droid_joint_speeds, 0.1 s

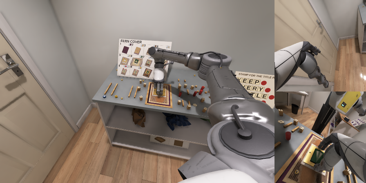R joints 63 67 -64 72 119 -107 -116, 566 -467 34, -8 -5 -100, -75 66 2, 63, tips 12 11 134, 26 90 136, 7 90 135, -11 43 71. L joints -13 84 50 132 90 -92 35, 424 499 302, 0 0 -100, -100 0 0, 104, tips 9 10 133, 25 -112 135, 7 -113 135, -11 -113 131. Torso joints 650. Base. Head -29 41. Camera 128 -40 537, 66 -36 -66, -48 -88 0

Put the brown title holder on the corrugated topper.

[0.04, 0.03, 0.03, 0.01, 0.03, -0.06, 0.03, 0.39, 0.000, 0.000, 0.000, 0.000, 0.000, 0.000, 0.000, 0.000, 0.000, 0.000, 0.000, 0.000, 0.00, 0.00, 0.00, 0.00, 0.00, 0.00, 0.00, 0.00, 0.000, 0.000, 0.000, 0.000, 0.000, 0.000, 0.000, 0.000, 0.000, 0.000, 0.000, 0.000, 0.000, 0.000, 0.000, 0.00, 0.00, 0.00]
